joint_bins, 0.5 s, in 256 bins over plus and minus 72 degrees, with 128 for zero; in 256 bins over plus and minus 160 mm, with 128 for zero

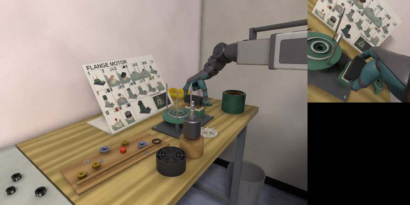R joints 30 85 108 21 -53 -35, 669 -279 912, 0 2 -100, 100 -5 0, 75, tips 16 4 123, 24 95 122, 7 93 123, -8 28 65, -16 31 56. Torso joints 667. Base. Camera 296 501 1194, 58 -74 -33, -80 -60 -4

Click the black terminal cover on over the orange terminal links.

128 126 129 128 130 127 164 128 128 128 128 128 128 128 128 128 128 128 128 128 128 128 128 128 128 128
